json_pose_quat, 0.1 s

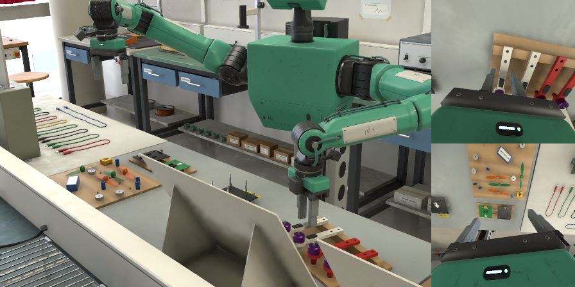R 536 -414 326, 0 0 -100, 0 -100 0, 110. L 591 293 53, -1 0 -100, 49 87 -1, 34. Base. Camera 1688 825 680, -76 -56 -33, -58 81 -4
{"right": {"position": [0.536, -0.414, 0.326], "rotation": [0.001, -1.000, 0.000, 0.001], "gripper": 0.110}, "left": {"position": [0.591, 0.293, 0.053], "rotation": [0.002, -0.252, -0.968, 0.003], "gripper": 0.034}, "base": [0.000, 0.000, 0.000]}

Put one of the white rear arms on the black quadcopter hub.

{"left": {"position": [0.591, 0.293, 0.039]}}
